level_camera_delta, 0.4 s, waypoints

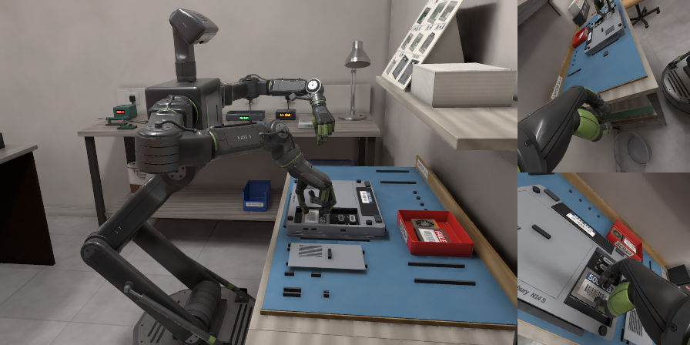R 129 425 994, -3 100 0, 99 3 -14, 24, tips 15 26 123, 24 66 125, 6 65 124, -10 40 65, -21 39 59. L 232 403 1645, 0 100 0, -21 0 98, 14, tips 15 -32 124, 24 -62 125, 6 -61 125, -10 -40 66, -21 -39 60. Base. Camera 485, -1 31 95, 100 3 0

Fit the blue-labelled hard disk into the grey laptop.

R500506500500500500503t500499501i500502501m500503501r500500501l500500501 L500500500500500500501t500500500i500499500m500500500r500500500l500500500 B500500500
